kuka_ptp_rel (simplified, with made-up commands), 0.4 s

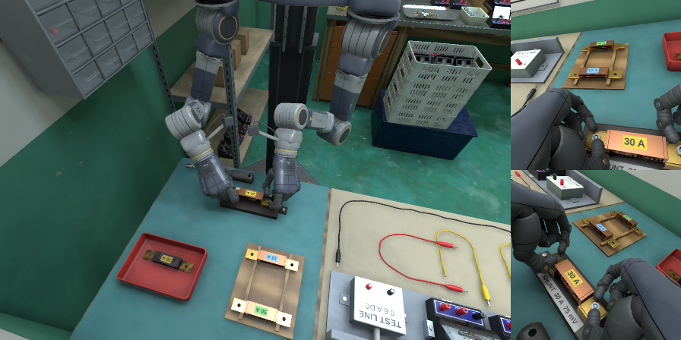R joints 36 26 -49 102 46 -83 2, 461 -61 37, -19 32 -93, 86 51 0, 4, tips 18 33 106, 20 61 108, 7 43 65, -9 41 59, -22 40 53. L joints -23 12 -10 112 -22 -88 65, 463 37 39, 19 -32 -93, -86 -50 0, 4, tips 18 -33 106, 18 -60 108, 7 -43 65, -9 -40 59, -21 -40 53. Torso joints 522. Base. Camera 847 106 633, -62 -17 -77, -25 97 0

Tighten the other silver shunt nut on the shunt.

R: PTP_REL {A1 -0.03, A2 0.23, A3 0.13, A4 -0.27, A5 0.54, A6 -0.10, A7 -0.67}
R: GRIP(4.8)
R: SET_middle({middle_x 0.0, middle_y 0.0, middle_z 1.0})
R: SET_ring({ring_x 0.3, ring_y -0.1, ring_z 1.2})
R: SET_little({little_x -0.1, little_y -0.2, little_z 0.9})
L: PTP_REL {A1 -0.20, A2 0.11, A3 -0.18, A4 -0.17, A5 -0.49, A6 -0.29, A7 0.82}
L: GRIP(4.6)
L: SET_middle({middle_x 0.0, middle_y 0.2, middle_z 4.3})
L: SET_ring({ring_x -0.3, ring_y 0.6, ring_z 3.3})
L: SET_little({little_x -0.2, little_y 1.0, little_z 3.6})
